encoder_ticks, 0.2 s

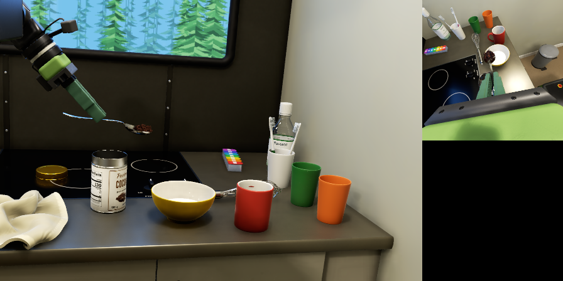R joints -87 281 -42 -91 -88, 258 787 221, 67 -5 -74, -8 -100 0, 8. Torso joints 811. Camera 227 -241 416, 26 94 -23, 97 -25 8
1054,281,1567,1009,1043,8,811

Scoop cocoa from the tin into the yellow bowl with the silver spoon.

1091,277,1567,1011,1040,1,811
